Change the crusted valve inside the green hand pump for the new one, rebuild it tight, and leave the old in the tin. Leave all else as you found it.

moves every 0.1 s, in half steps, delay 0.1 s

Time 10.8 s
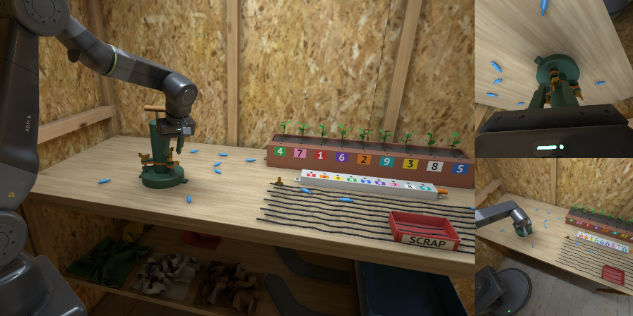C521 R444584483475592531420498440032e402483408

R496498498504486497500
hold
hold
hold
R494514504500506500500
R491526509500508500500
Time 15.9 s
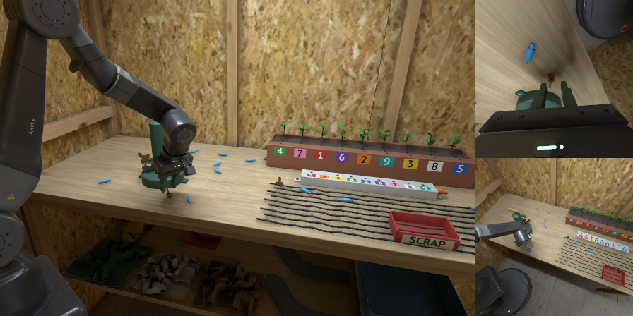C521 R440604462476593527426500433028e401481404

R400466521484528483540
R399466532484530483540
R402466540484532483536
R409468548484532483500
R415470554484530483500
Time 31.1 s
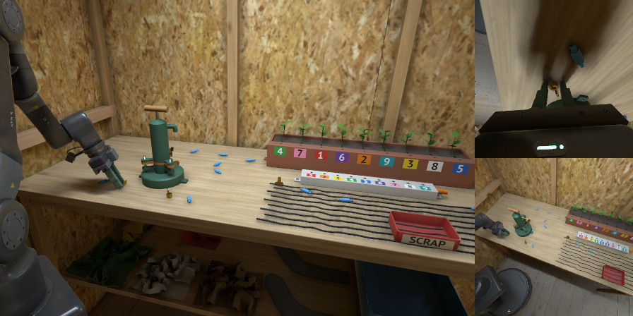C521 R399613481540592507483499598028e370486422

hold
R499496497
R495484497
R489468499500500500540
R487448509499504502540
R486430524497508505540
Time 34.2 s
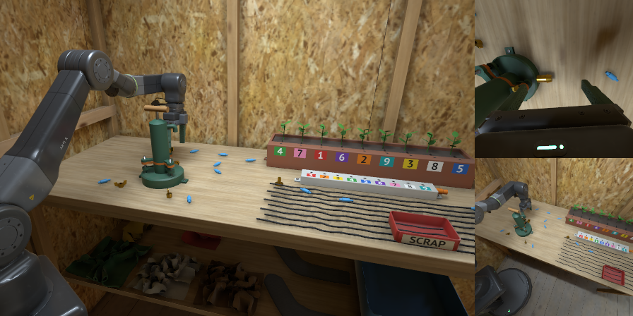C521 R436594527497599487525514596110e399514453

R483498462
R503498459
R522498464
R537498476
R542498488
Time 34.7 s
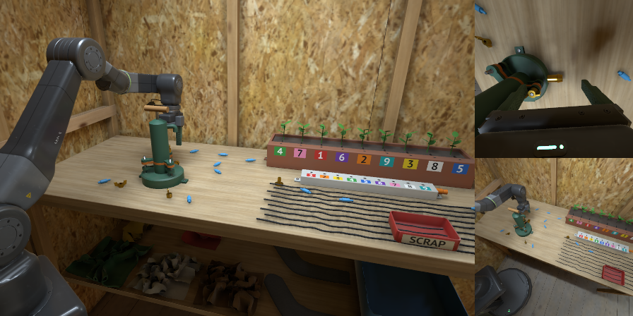C521 R438594519497599487526514596110e399508448

R540498505500500500500
R532498521
R516498535
R495500540
R478498531
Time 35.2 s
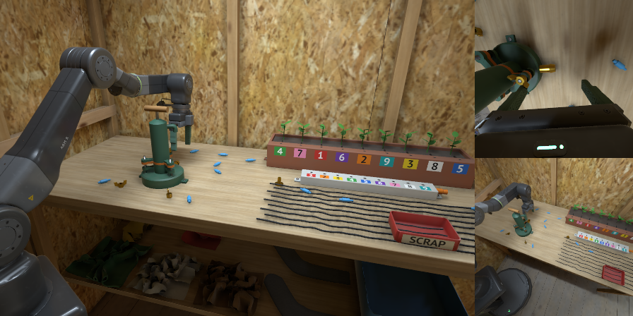C521 R444594525496599486526514596110e403515453

R464498518
R458496504
R457496492
R469496473
R485498459
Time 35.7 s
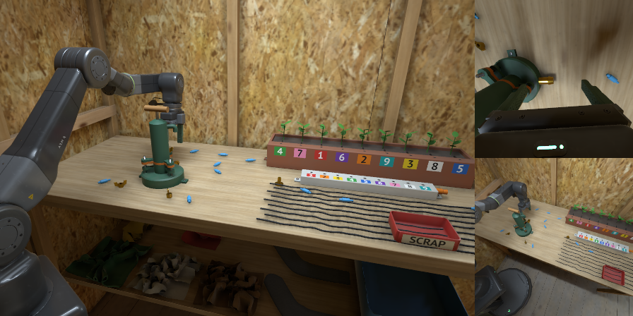C521 R435594525497599487525513596109e398512451

R505498458
R526498466
R538498479
R542498488
R540498505
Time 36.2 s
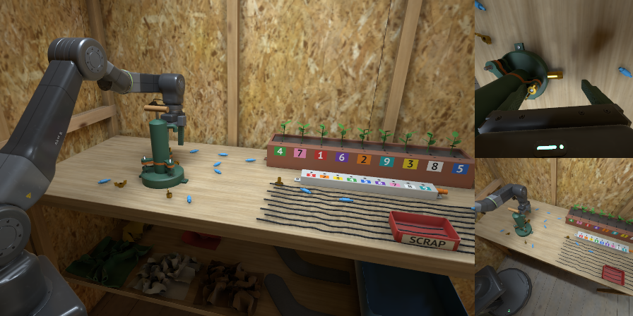C521 R440593519496599487526514596110e401509448

R531498522
R511498537
R492500538
R476498530
R462498517
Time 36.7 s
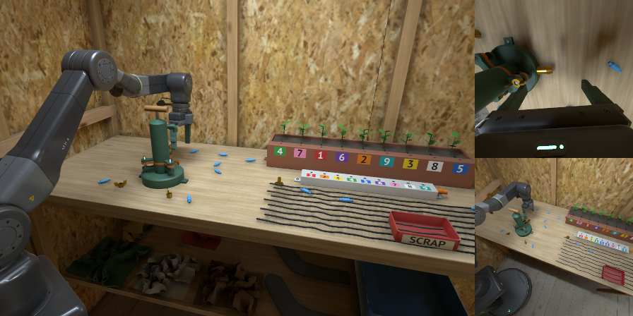C521 R442594526496599486525514596110e402516454

R459496502
R459498488
R472498470
R486498457
R507496459
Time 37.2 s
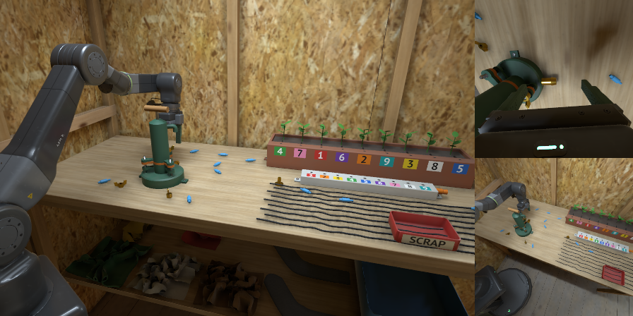C521 R434593522497599487525513596110e398510449

R527496469
R538498481
R543498490
R538498508
R529498526
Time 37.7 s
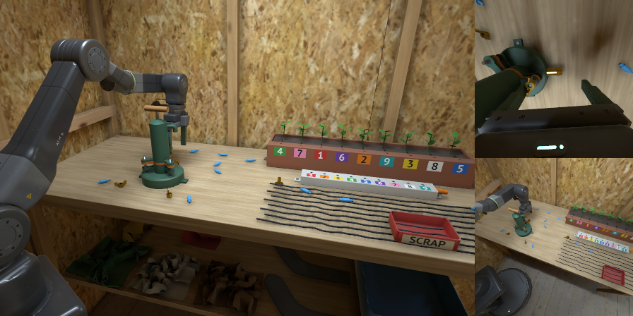C521 R442593519496599486526514596110e402510449

R510498538
R488500537
R471498526
R463498515
R460498500
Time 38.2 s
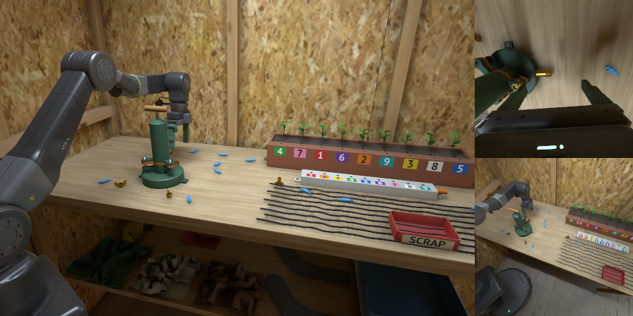C521 R440593527497599486525514596110e401516454

R460498487
R473496469
R490496457
R511498461
R529498470
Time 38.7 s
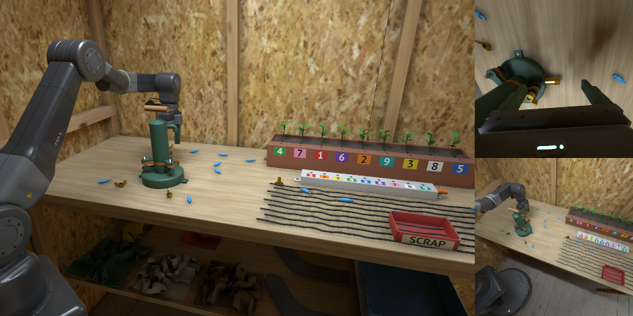C521 R435593521497599487526513596110e398508448

R540498482
R545498491
R539498511
R527498527
R505498538
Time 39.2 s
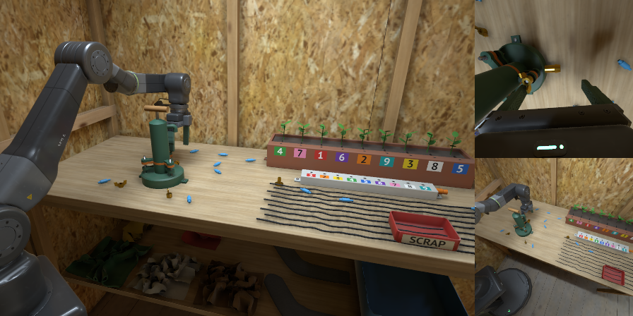C521 R444593521496599487526514596110e403512450

R487498536
R471498526
R462498514
R459498497
R461498485
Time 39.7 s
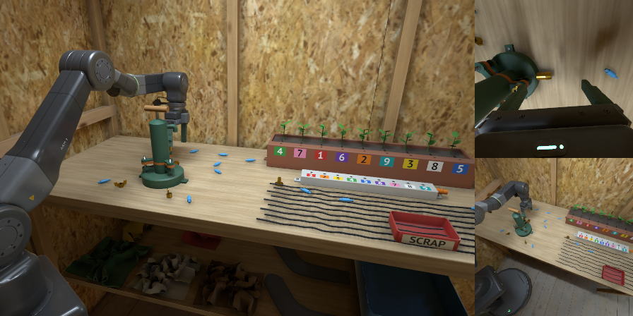C521 R437593527497599487525514596109e400514453

R476496468
R490496457
R507498463
R515498479
hold
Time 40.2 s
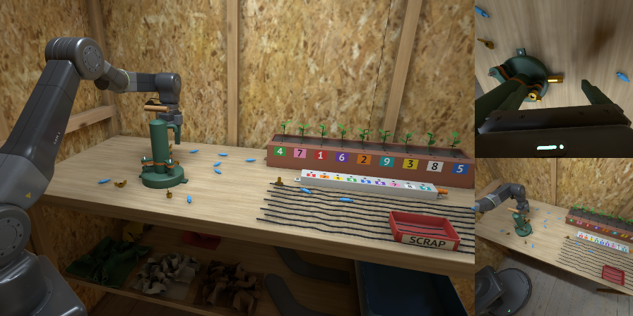C521 R436593520497599487526514596110e398508448

R504498496
hold
hold
hold
R501482498
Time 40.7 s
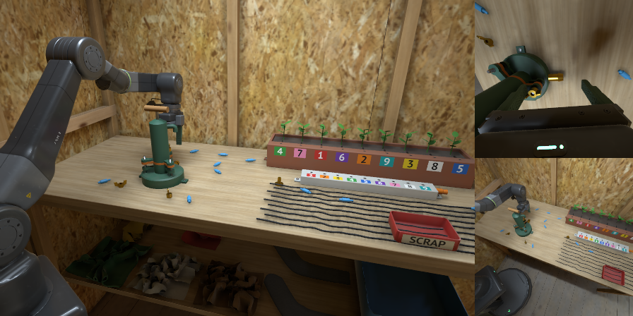C521 R436593519496599487526514596110e399508447

R501466498500500500460
R499460497500500500460
R496464496499506497460
R479478487493538479500
R467490477485572459500
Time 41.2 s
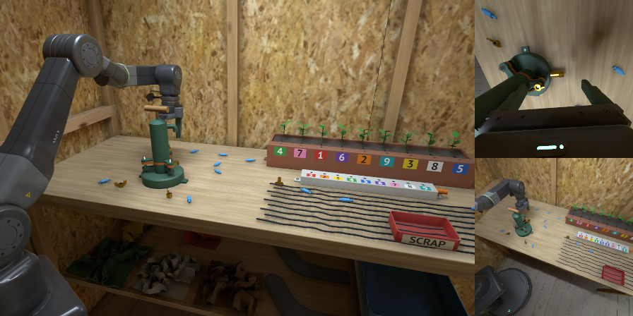C521 R435585519501599485538514592093e396505446

R479496467482588451460
R505498462482586451460
R516498468487562464500
R512498477494534481500
R507496486497514492500
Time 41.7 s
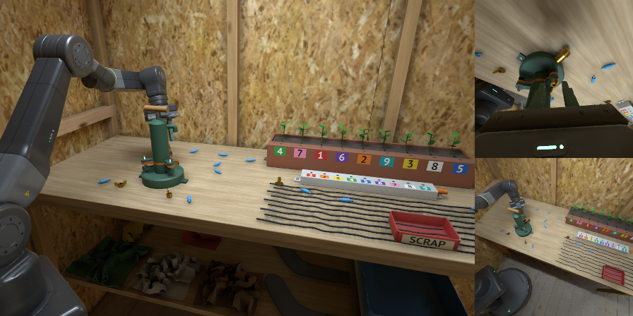C521 R434585511520592465587500550032e391506448

hold
hold
R499500497
R500502496500502500500
R502512492500508500500
R506524487500514500500
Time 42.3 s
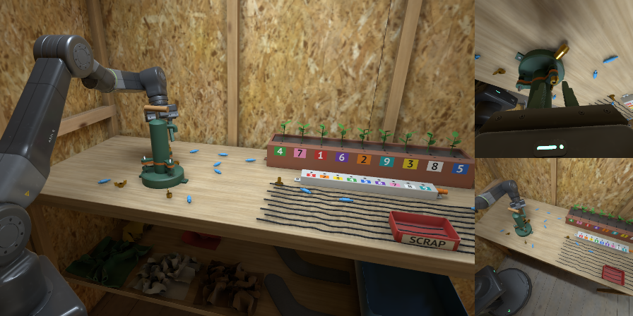C521 R434585511520591464588499547032e391507448

R506526487502512501500
R504520488
R502510492
hold
hold
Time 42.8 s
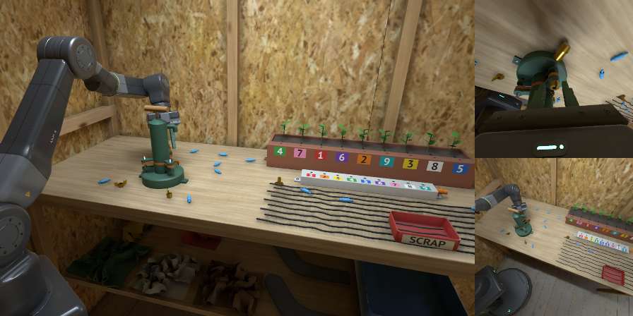C521 R436591508517591463591500542032e393507449

R499496497500500500468
hold
hold
hold
hold
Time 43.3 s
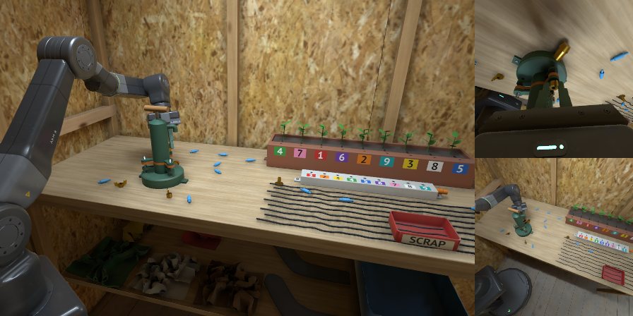C521 R436590508517591463591500542016e393507449

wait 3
R499494497
R499490497
R499488497
R501488498
R501484498
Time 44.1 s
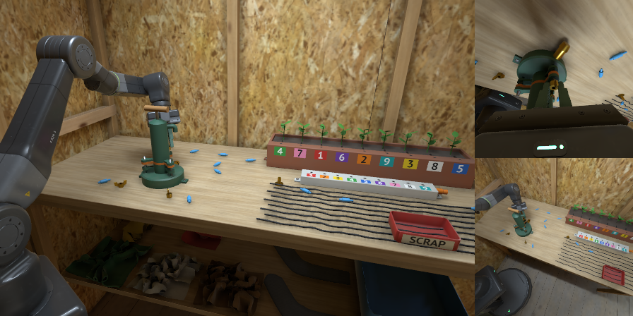C521 R435588509517591463591500542016e392507448

R504482502500496500500
R524498532500476500500
R546522568500456500500
R560548586500444500500
R562562587501442498500
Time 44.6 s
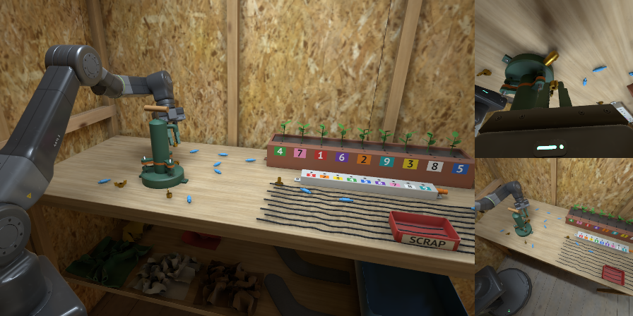C521 R444592521526591469576500565016e395517456

R554570576501448498500
R543574562503456499500
R527566540503472499500
R515552519502486501500
R506536505500494500500
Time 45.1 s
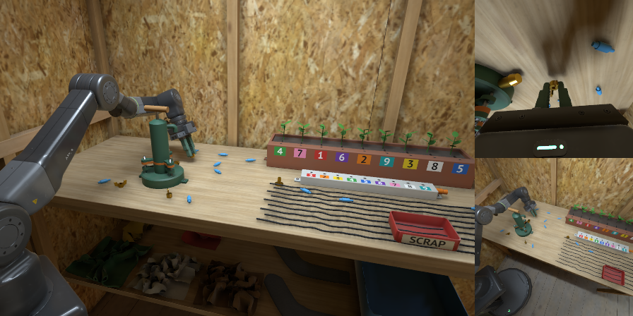C521 R453611536535591479551500586016e398533465

R503520499
R499508497
hold
hold
R499500497500500500512
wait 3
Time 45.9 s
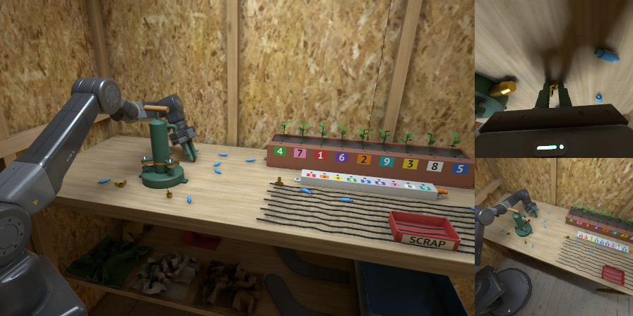C521 R453613536536591479550500586016e398534466

hold
hold
R498488499
R493476501
R487454503502498501540
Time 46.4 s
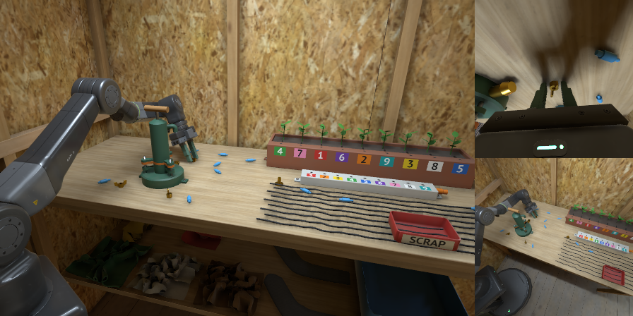C521 R453612536535591479550500586028e398534466

R483426503503498504540
R484400496504496509540
R487388489505492512540
R490380484505492512540
R490378484504492513524
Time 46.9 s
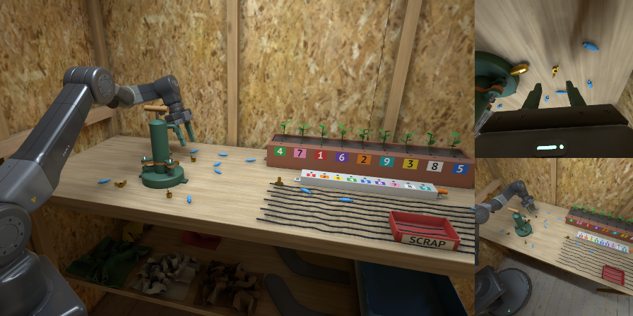C521 R449588536530594484546500589068e396522459

R491380482506492514500
R492380480506490514500
R487380473506490514500
R482384464505490516500
R476400445505490516500
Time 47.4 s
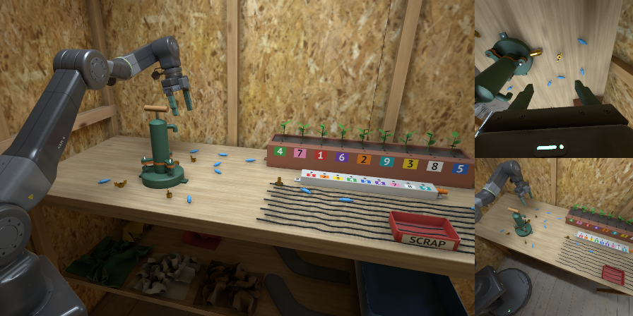C521 R446556531519598491538501592083e397512451

R470426422507490517500
R462454402508490515500
R458478392506490514500
R460496397505492512500
R465500413504494511500
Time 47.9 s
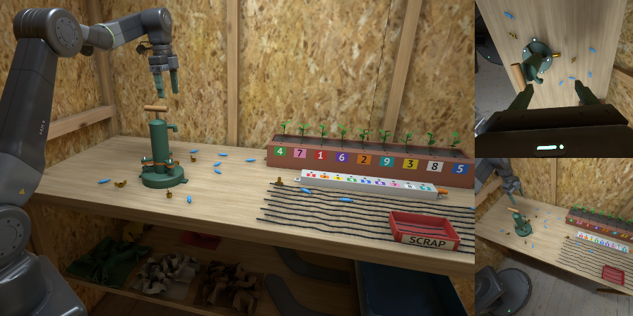C521 R436543505504600499528500596083e392487423

R474498436503496508500
R485498459
R492500476499498502500
hold
hold
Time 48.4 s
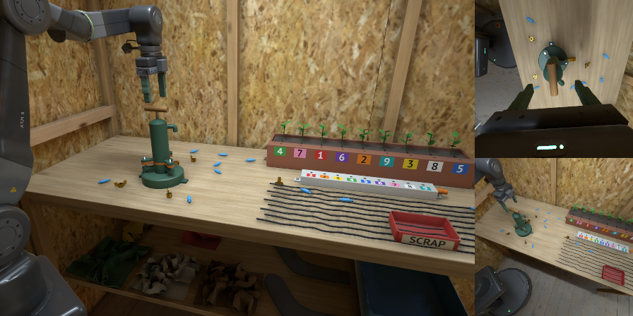C521 R432543495501600500526500597083e389482413

hold
R499510497
R499524497502498501500
R499544497
R500558496
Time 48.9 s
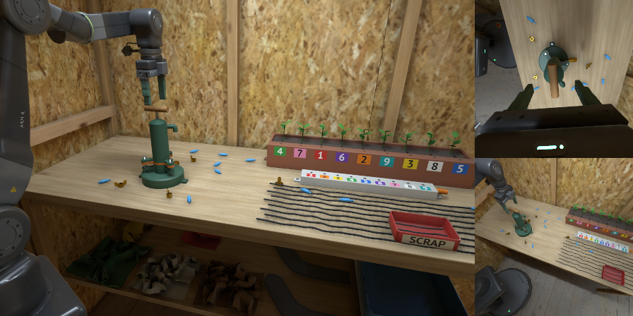C521 R432547495500600501525499597083e389482413

R499566497
R499566497
R499558497500500500500
R499546497
R499532497
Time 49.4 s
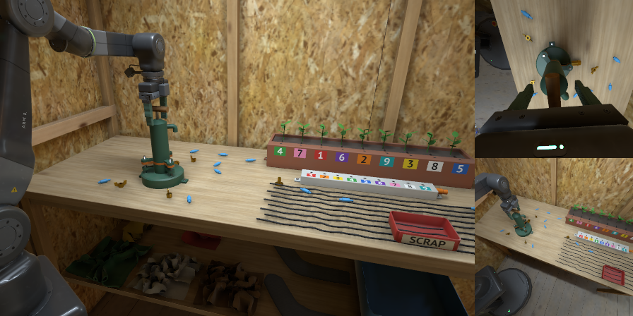C521 R432564495500600500525500597083e390483415

R499518497
R499508497
hold
hold
R499496497500500500462
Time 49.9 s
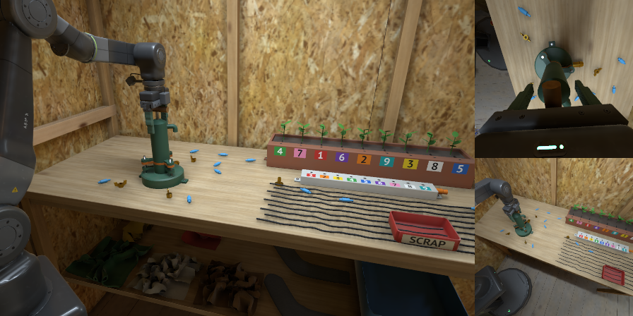C521 R432568495500600500525500597083e390484416

hold
hold
hold
hold
hold
